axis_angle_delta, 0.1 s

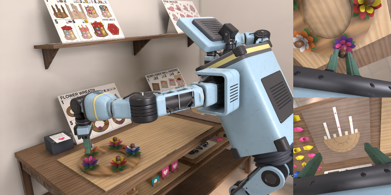R 424 -370 285, 0 0 -100, 0 100 0, 110. L 451 641 109, 0 -1 -100, -74 67 -1, 20. Base. Camera -467 1177 600, 68 -69 -26, -72 -69 -6

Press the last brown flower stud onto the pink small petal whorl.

right position: 0.0 0.0 0.0
left position: 0.3 0.8 0.0; rotation: 0.99 -0.14 -0.04 0.4; gripper: 0.9
base: 0.0 0.0 0.0
